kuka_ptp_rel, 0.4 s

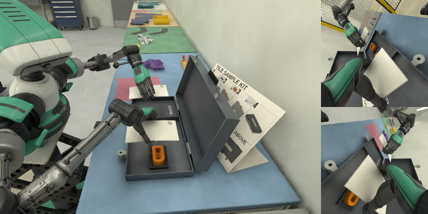R joints 107 69 -80 119 106 -58 -49, 499 -148 136, 43 1 -90, 0 100 1, 96, tips 15 -13 122, 21 115 119, 4 107 125, -12 108 122, -28 104 103. L joints 71 60 -40 119 93 -73 -46, 499 144 133, 43 0 -90, 0 100 0, 96, tips 16 16 120, 21 -110 121, 5 -103 126, -13 -105 122, -28 -101 104. Torso joints 174. Base. Camera 494 -673 627, 7 81 -58, 100 -8 0

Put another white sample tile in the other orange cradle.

R: PTP_REL {A1 0.04, A2 -0.14, A3 -0.02, A4 -0.01, A5 -0.10, A6 -0.02, A7 0.15}
R: GRIP(93.4)
L: PTP_REL {A1 -0.10, A2 0.13, A3 0.07, A4 -0.02, A5 0.12, A6 0.07, A7 -0.14}
L: GRIP(92.8)
SET_base({forward -3.0, left -68.5, turn_left 0.01})
